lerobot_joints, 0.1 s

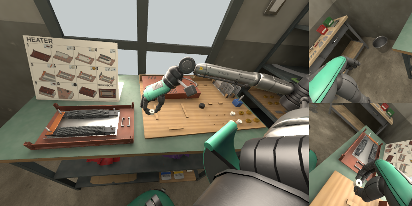R joints 127 93 -119 130 -74 58 148, 380 -245 102, -2 -1 -100, 45 89 -2, 14, tips 16 32 124, 23 61 125, 6 60 126, -10 43 56, -22 41 51. L joints 88 111 -70 137 68 -75 62, 377 424 167, -1 1 -100, -85 -52 1, 96, tips 15 12 123, 21 -106 124, 4 -106 125, -13 -107 122, -28 -104 102. Torso joints 216. Base. Head -35 37. Camera 139 -50 449, 55 -46 -70, -57 -82 9
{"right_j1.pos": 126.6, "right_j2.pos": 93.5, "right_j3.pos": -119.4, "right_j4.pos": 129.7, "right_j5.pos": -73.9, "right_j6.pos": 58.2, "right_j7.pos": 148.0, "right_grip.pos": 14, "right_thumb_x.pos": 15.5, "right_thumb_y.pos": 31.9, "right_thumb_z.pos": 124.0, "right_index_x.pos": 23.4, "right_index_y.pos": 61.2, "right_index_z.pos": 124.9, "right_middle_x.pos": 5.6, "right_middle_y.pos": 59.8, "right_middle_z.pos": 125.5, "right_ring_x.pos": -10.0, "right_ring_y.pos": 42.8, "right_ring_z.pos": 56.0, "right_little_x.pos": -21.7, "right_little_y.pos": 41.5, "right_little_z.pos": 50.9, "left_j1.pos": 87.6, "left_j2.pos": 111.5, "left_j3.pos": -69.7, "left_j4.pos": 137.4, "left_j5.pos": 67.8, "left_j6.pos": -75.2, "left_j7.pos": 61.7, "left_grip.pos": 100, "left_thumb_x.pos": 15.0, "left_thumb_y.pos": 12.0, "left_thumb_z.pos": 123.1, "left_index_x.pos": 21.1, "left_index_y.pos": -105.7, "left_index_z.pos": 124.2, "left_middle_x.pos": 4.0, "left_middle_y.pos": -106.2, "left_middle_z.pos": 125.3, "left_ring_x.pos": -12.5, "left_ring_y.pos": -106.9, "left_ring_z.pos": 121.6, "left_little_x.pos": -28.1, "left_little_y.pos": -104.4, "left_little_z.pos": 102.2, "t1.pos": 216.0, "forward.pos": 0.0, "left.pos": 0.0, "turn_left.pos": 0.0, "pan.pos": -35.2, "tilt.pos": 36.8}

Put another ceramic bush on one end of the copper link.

{"right_j1.pos": 123.6, "right_j2.pos": 78.0, "right_j3.pos": -118.5, "right_j4.pos": 127.0, "right_j5.pos": -74.2, "right_j6.pos": 49.5, "right_j7.pos": 155.2, "right_grip.pos": 0, "right_thumb_x.pos": 16.4, "right_thumb_y.pos": 42.0, "right_thumb_z.pos": 121.1, "right_index_x.pos": 22.6, "right_index_y.pos": 56.9, "right_index_z.pos": 123.9, "right_middle_x.pos": 6.1, "right_middle_y.pos": 54.9, "right_middle_z.pos": 123.0, "right_ring_x.pos": -9.9, "right_ring_y.pos": 42.4, "right_ring_z.pos": 56.0, "right_little_x.pos": -21.0, "right_little_y.pos": 40.7, "right_little_z.pos": 51.4, "left_j1.pos": 87.6, "left_j2.pos": 111.5, "left_j3.pos": -69.8, "left_j4.pos": 137.3, "left_j5.pos": 67.9, "left_j6.pos": -75.1, "left_j7.pos": 61.6, "left_grip.pos": 100, "left_thumb_x.pos": 15.0, "left_thumb_y.pos": 12.0, "left_thumb_z.pos": 123.1, "left_index_x.pos": 21.1, "left_index_y.pos": -105.7, "left_index_z.pos": 124.2, "left_middle_x.pos": 4.0, "left_middle_y.pos": -106.2, "left_middle_z.pos": 125.3, "left_ring_x.pos": -12.5, "left_ring_y.pos": -106.9, "left_ring_z.pos": 121.5, "left_little_x.pos": -28.1, "left_little_y.pos": -104.4, "left_little_z.pos": 102.2, "t1.pos": 215.9, "forward.pos": 0.1, "left.pos": 0.1, "turn_left.pos": 0.0, "pan.pos": -35.2, "tilt.pos": 36.8}
